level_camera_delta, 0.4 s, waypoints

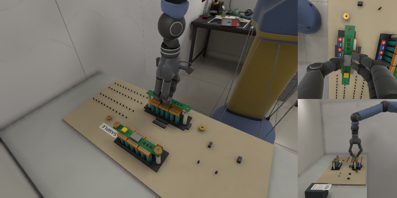R 56 396 446, 0 100 -1, -58 -1 -82, 18, tips 0 -20 176, 15 20 178, -15 20 178. Base. Camera 529, -3 67 74, 100 5 0

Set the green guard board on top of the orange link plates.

R496502498501499501485t500506498i500495499m500494498 B500500500
